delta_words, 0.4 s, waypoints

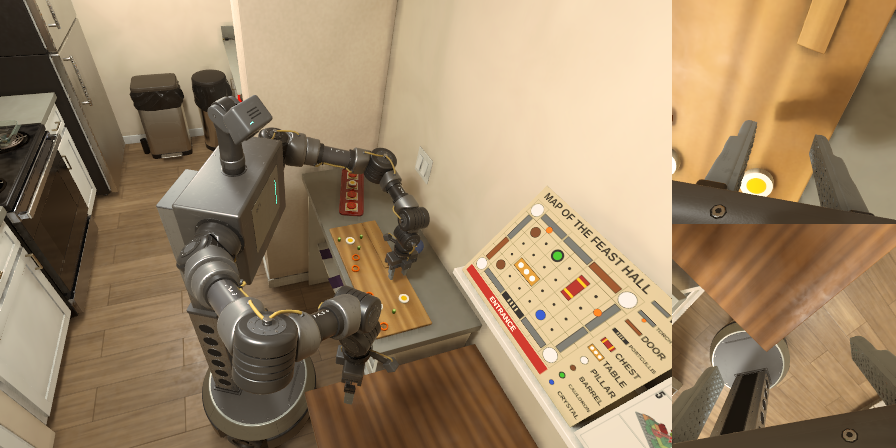R 85 956 448, 0 100 0, -19 0 -98, 110. L 287 1154 947, 0 100 0, 91 0 41, 47. Base. Camera 1217, 3 69 72, 100 -4 0

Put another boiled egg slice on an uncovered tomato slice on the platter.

R right 0 tipaway 0 L right 20 down 4 near 81 tipaway 0
